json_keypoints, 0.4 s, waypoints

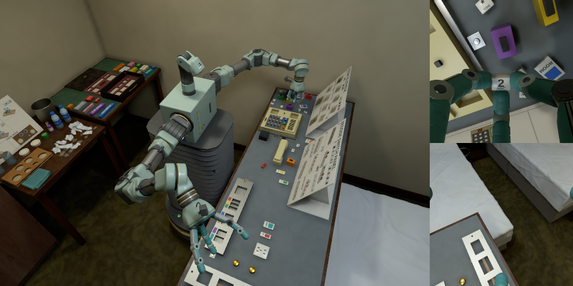R 485 -682 437, 76 -43 -49, -64 -63 -44, 142, tips 0 -82 147, 71 41 147, -71 41 147. L 470 516 91, 0 0 -100, -9 100 0, 14, tips 0 18 146, 16 -9 146, -8 -5 143. Base. Camera 640 -960 1182, -32 62 -71, 91 41 -6
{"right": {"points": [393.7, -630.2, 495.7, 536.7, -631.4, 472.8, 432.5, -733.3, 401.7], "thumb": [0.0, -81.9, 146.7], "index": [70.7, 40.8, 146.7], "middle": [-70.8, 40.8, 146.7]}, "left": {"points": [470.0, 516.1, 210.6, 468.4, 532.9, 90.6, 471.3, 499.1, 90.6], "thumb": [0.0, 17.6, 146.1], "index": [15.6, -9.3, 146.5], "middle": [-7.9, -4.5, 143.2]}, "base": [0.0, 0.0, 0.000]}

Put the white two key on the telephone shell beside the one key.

{"right": {"points": [393.3, -630.5, 495.2, 536.4, -632.0, 472.8, 432.3, -733.7, 401.4], "thumb": [0.0, -81.8, 146.7], "middle": [-70.7, 40.8, 146.8]}, "left": {"points": [458.2, 472.6, 210.8, 462.9, 480.7, 90.8, 452.5, 463.6, 90.9], "thumb": [0.0, 10.0, 143.0], "index": [8.1, -0.9, 141.8], "middle": [-7.4, -3.9, 142.9]}, "base": [-0.2, -0.3, 0.000]}
